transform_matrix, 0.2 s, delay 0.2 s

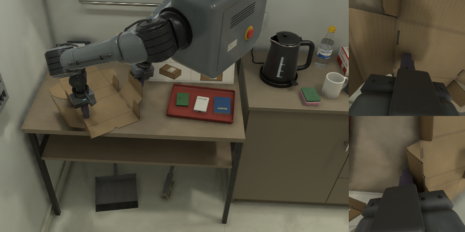R 402 -32 60, 8 21 -97, 33 92 23, 0. L 493 212 15, -1 -3 -100, -34 -94 3, 0. Base. Camera -600 960 1202, 46 -57 -68, -77 -64 2
right matrix: -0.940 0.331 0.081 0.402 0.340 0.916 0.213 -0.032 -0.004 0.228 -0.974 0.060; gripper: 0.000
left matrix: 0.940 -0.341 -0.006 0.493 -0.341 -0.940 -0.027 0.212 0.003 0.027 -1.000 0.015; gripper: 0.000
base: 0.000 0.000 0.000

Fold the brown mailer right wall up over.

right matrix: -0.940 0.321 0.113 0.412 0.341 0.890 0.302 -0.004 -0.004 0.322 -0.947 0.071
left matrix: 0.940 -0.342 -0.008 0.490 -0.342 -0.939 -0.031 0.210 0.003 0.032 -0.999 0.009; gripper: 0.001
